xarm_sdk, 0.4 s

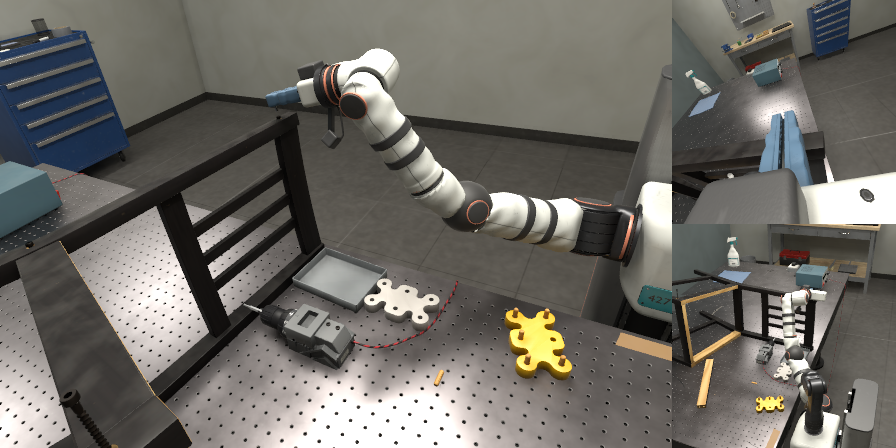R 259 -707 367, 4 -97 -25, -100 -3 -3, 3. Camera 876 -182 627, -68 -47 -56, -51 86 -10
arm.set_servo_cartesian([259.1, -707.4, 366.8, -173.1, -75.4, -95.0])
arm.set_gripper_position(25)

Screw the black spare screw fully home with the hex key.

arm.set_servo_cartesian([262.9, -671.1, 350.8, -177.7, -81.8, -93.9])
arm.set_gripper_position(0)
